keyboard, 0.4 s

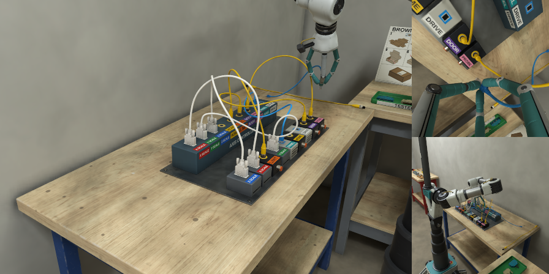R 389 342 1214, 17 90 41, 16 -44 88, 7, tips 0 -6 200, 10 5 202, -11 6 201. Base. Camera 532, 0 41 91, 100 0 0

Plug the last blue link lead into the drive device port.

> a54 f18 s46 i11 e14 l6 x7
